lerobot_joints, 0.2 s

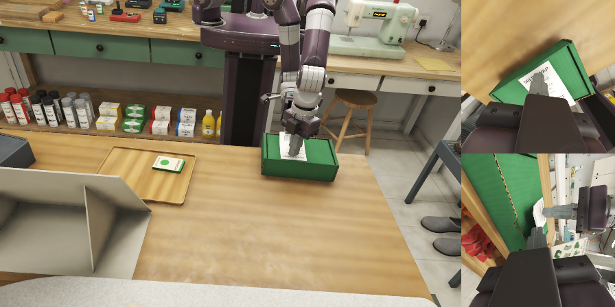R joints -53 54 39 72 63 -61 -104, 504 107 907, 93 -7 -37, 37 -2 93, 0. L joints -8 61 14 55 0 46 -39, 598 111 902, 5 -1 -100, -74 -67 -4, 0. Torso joints 772. Base. Camera 1348 -95 1473, -78 2 -62, -3 100 7
{"right_j1.pos": -52.8, "right_j2.pos": 54.3, "right_j3.pos": 39.0, "right_j4.pos": 71.9, "right_j5.pos": 63.0, "right_j6.pos": -60.7, "right_j7.pos": -104.5, "right_grip.pos": 0, "left_j1.pos": -8.5, "left_j2.pos": 61.4, "left_j3.pos": 14.0, "left_j4.pos": 55.3, "left_j5.pos": -0.3, "left_j6.pos": 46.1, "left_j7.pos": -39.2, "left_grip.pos": 0, "t1.pos": 772.3, "forward.pos": 0.0, "left.pos": 0.0, "turn_left.pos": 0.0}

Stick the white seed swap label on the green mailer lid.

{"right_j1.pos": -52.9, "right_j2.pos": 55.0, "right_j3.pos": 39.1, "right_j4.pos": 71.5, "right_j5.pos": 62.9, "right_j6.pos": -60.8, "right_j7.pos": -104.0, "right_grip.pos": 0, "left_j1.pos": -8.4, "left_j2.pos": 61.8, "left_j3.pos": 14.2, "left_j4.pos": 55.2, "left_j5.pos": -0.2, "left_j6.pos": 45.4, "left_j7.pos": -39.3, "left_grip.pos": 0, "t1.pos": 772.4, "forward.pos": -0.2, "left.pos": 0.1, "turn_left.pos": 0.0}
